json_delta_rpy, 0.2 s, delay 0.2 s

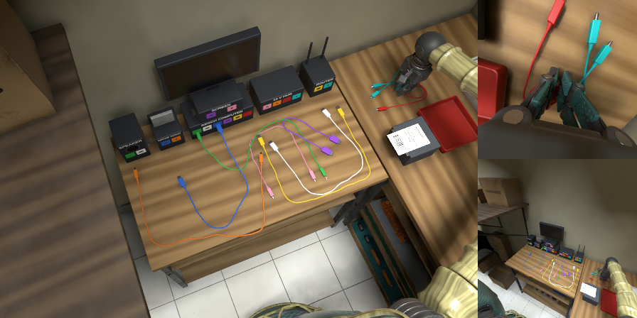R 750 -679 30, 0 0 -100, 100 5 0, 11. Camera 206 136 1320, 36 -13 -92, -36 -93 -1

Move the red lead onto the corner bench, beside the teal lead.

{"arm": {"position": {"x": 0.0, "y": 1.4, "z": 0.0}, "grip": 0.23}}
